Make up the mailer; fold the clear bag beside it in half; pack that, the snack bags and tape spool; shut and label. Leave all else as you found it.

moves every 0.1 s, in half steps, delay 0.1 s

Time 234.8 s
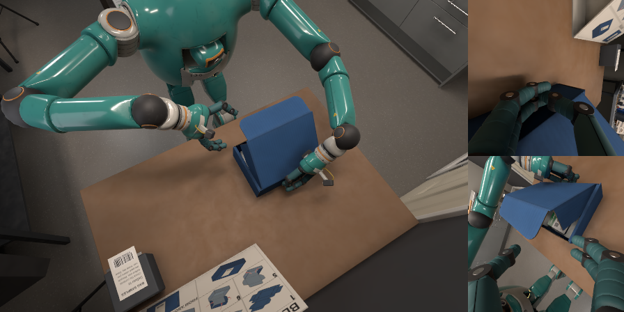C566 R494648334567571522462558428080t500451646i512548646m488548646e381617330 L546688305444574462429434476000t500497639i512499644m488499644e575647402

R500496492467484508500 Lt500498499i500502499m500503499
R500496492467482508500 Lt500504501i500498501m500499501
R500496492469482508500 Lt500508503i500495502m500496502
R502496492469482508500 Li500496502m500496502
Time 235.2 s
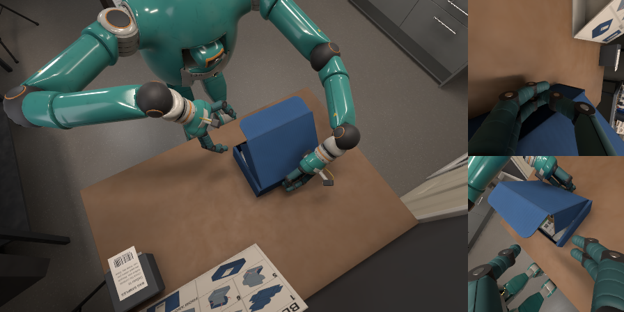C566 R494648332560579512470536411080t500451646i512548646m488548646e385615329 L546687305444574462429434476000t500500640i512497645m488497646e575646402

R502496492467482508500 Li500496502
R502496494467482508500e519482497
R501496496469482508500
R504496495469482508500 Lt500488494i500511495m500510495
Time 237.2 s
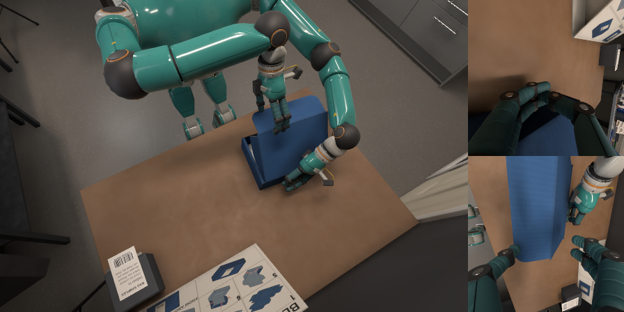C566 R524640339511596475542473414080t500450646i512548646m488548646e447595334 L546687305444574462429434476000t500497638i512499644m488499644e575646402

Lt500496497i500505498m500505498
R500500500 Lt500502500i500500501m500501500
Lt500507503i500495503m500496503
Lt500507503i500495502m500495502
R502502499 Lt500506503m500496502
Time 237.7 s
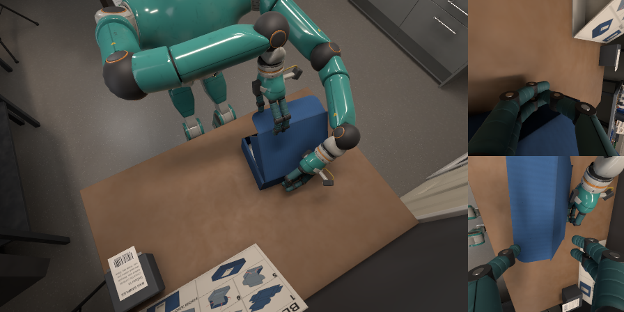C566 R524640339512596476542473413080t500451645i512548646m488548646e446595334 L546687305444574462429434476000t500500639i512497646m488498646e575646402

R519508497500508500500 L501500504500508500500i500497501
R535518495500518500500t500502500 L504500507500518500500
R527530499498514499500 L503500505499514502500t500491495i500508496m500508495
R509540506498506499500 Lt500478487i500519490m500519489
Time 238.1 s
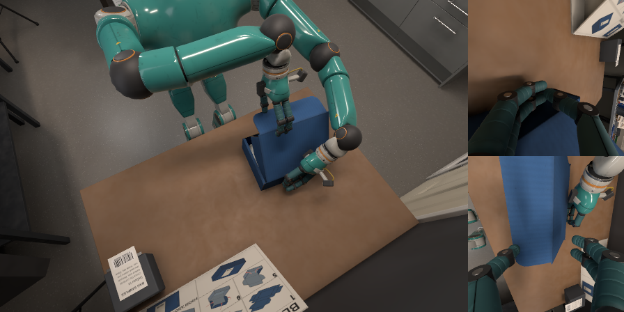C566 R528642338510596475536473411081t500450645i512548646m488548646e451596336 L546687306442574465427434481000t500506642i512493647m488494648e573646400

R497544510 Lt500472481i500524486m500524485
R495546509t500503500 Lt500481487i500517490m500518490
R498548506 L500500500t500489493i500511494m500512494
R499548504 Lt500495496i500506497m500507497
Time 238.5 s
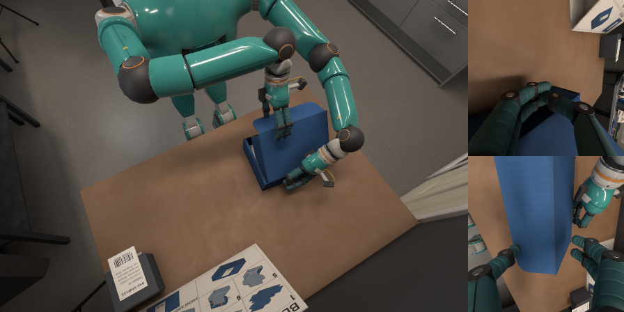C566 R529651340509596474534473410080t500451645i512548646m488548646e452600335 L546687306441573467427433483000t500497639i512499644m488499644e573646400

R502542492 Lt500501500i500501500m500502500
R508538479 Lt500506502i500496502m500497502
R513530468 Lt500507503i500494503m500495503
R514524464 Lm500496502
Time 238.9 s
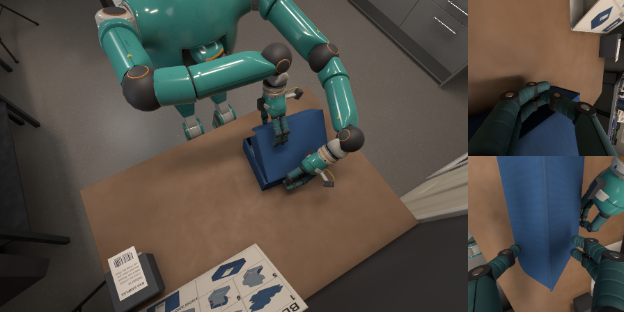C566 R529660339509596475534473410080t500451645i512548646m488548646e452605333 L546687306441573467427433483000t500500639i512497645m488498646e573646400

R511514474 Lt500506503
Lt500503501
Lt500491496i500509496m500509496
Rt500503501 Lt500478487i500519489m500519489
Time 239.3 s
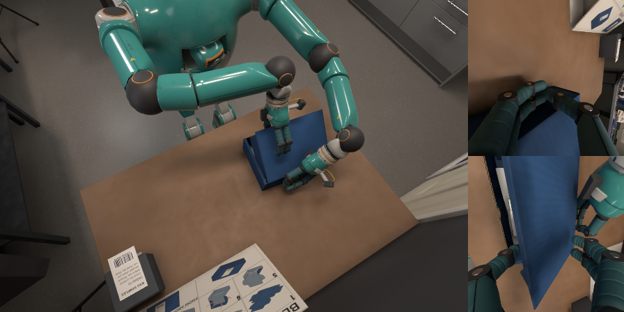C566 R531663334509596475534473410080t500451645i512548646m488548646e453607333 L546687306441573467427433483000t500506642i512493647m488494648e573646400

R501502498 Lt500472481i500524485m500524485
R499516502 Lt500481487i500517490m500518489
R501532504500498500500 Lt500489493i500511495m500512494
R500540506506498502500 Lt500495497i500506498m500506498
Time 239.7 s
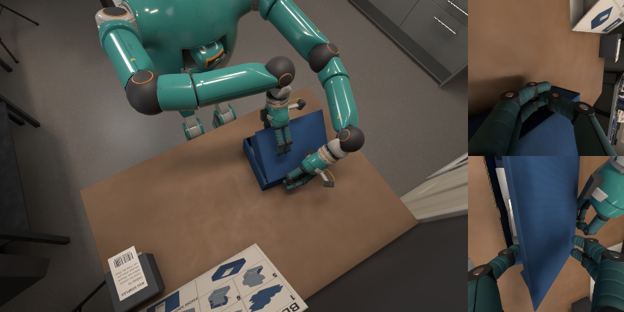C566 R531665334509596475534473410080t500451646i512548646m488548646e453608333 L546687306441573467427433483000t500497638i512499644m488499644e573646400

R497540510512498503500 Lt500501500i500501500m500502500
R495536511519500507500t500502500 Lt500506503i500497502m500497502
R494536513528500512500 Lt500508503i500495502m500496502
R494530515531500515500t500505500i500496501 Lm500496502
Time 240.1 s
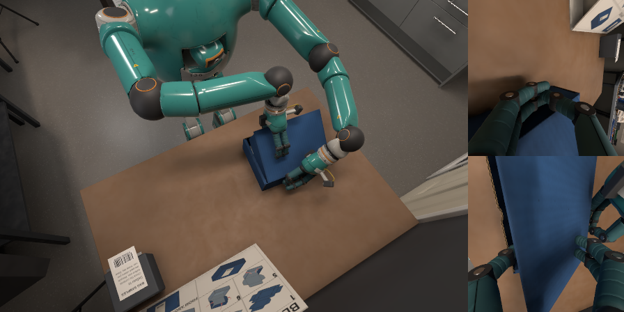C566 R531672336508598481536480409085t500450646i512552646m488552646e453613332 L546687307441573467427433483000t500500640i512497645m488498646e573646400

R491522518531500515500t500508500i500495501m500495501
R490524522532500513500i500493501m500493501 Li500498501
R489526524532498513500t500510499i500489501m500489501 Lt500491496i500508497m500508496
R490520520524498511500t500511499i500486501m500485501 Lt500478487i500518490m500519489
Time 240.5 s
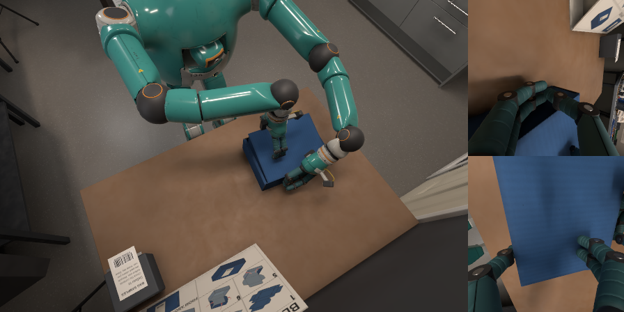C566 R529676339500600501536500407092t500449646i512557645m488557645e455617333 L546687307441573467427433483000t500506642i512493647m488494648e573646400

R495508511513500506500t500507500i500491501 Lt500472481i500524485m500524484
Rt500504500i500493501m500493501 Lt500481487i500518489m500518489
Rt500492500i500502500m500502500 Lt500489493i500511494m500511494
Rm500505500 Lt500495497i500506498m500506498
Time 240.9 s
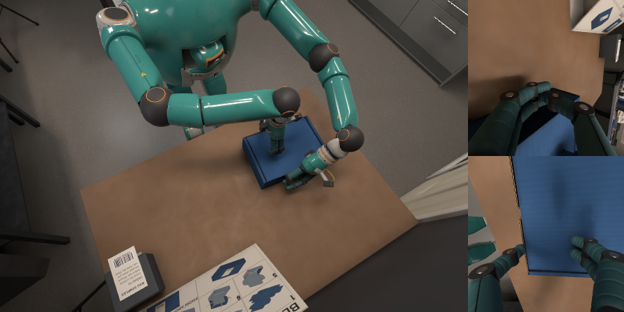C566 R528677342496599510536510407068t500460646i512547646m488544646e456620333 L546687306441573467427433482000t500497638i512499644m488500644e573646400

Ri500502500m500506500 Lt500501500i500501500m500501500
Ri500501501 Lt500506502i500496502m500497502
R498504501t500503500i500497501m500499501 L502498501t500508503i500495502m500495502
R486476498502500501500t500512500i500488500m500489500 L523480498m500496502
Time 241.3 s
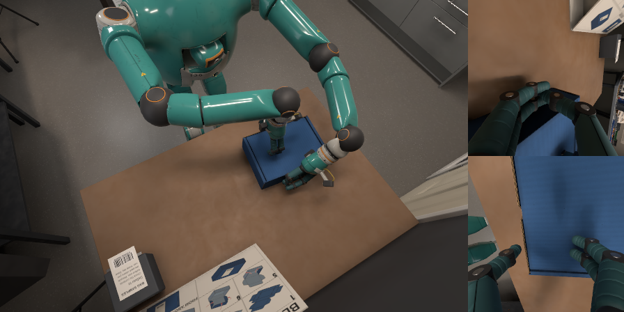C566 R528677342496599510536511407078t500452645i512549646m488546646e456620333 L546687307441573466427433482000t500500639i512497645m488498645e573646400

R468438495500500500500t500512500i500487500m500488500 L551454497
R448436478491498495500t500512500i500488500m500488500 L564438509i500498501
R430466454483496493500t500511500i500488500m500488500e417466469 L566438524t500492497i500507497m500507497
R419490441479498492500t500511500i500488500m500488500 L564446540503500503500t500479488i500517491m500517490
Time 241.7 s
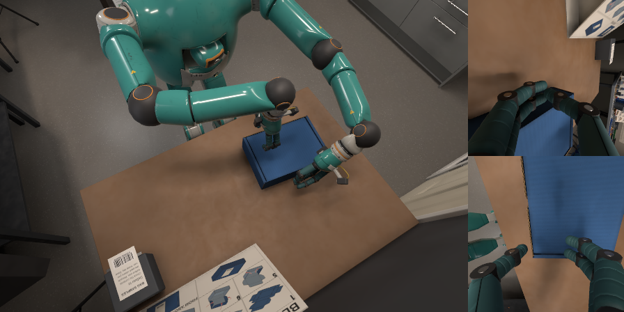C566 R522668340498600507537507407056t500463645i512537646m488535647e449614330 L555679307441573466428433483000t500506642i512493647m488494647e574640400

R418496436480498490500t500505500i500496500m500499500 L560452554504500507500t500472481i500524485m500524485
R418500436478496490500t500512497i500491498m500491498 L552464568507500512500t500479486i500518489m500518489
R420498437478496490500t500504500i500495500m500496500 L545472579508502517500t500488492i500512494m500512494
R420500437478498490500t500511497i500491498m500490498 L542476582507502519500t500494496i500506497m500507497
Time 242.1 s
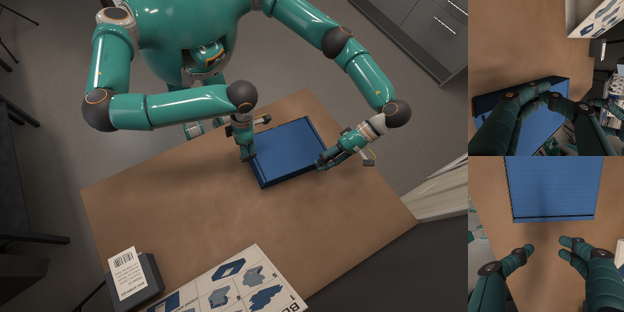C566 R504667326505599491539489408036t500474645i512527646m488527646e427611324 L568668318437571468431430480000t500497639i512499644m488500644e582636407

R420500435478498490500t500498501i500501501m500500501 L541478579507500519500t500500499i500501500m500502500
R420498435478496490500i500500501 L527484555507500512500t500505502i500497502m500497502
R420498435478496490500e394492517 L509494521t500508503i500495503m500495503
R418502434478498490500t500498501
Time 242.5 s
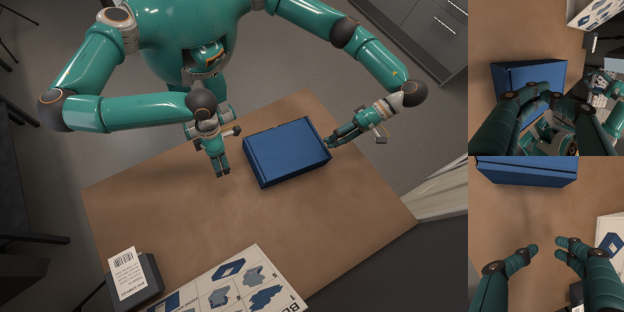C566 R486666312513596474539471413027t500478644i512523646m488522646e404611324 L576663334429565472440424477000t500500639i512497645m488498646e590637419

R418502434478498490500
R418500436478498490500
R420498437478498490500 Lt500491496i500507496m500507496
R420500435478498488500 Lt500479488i500517490m500518489
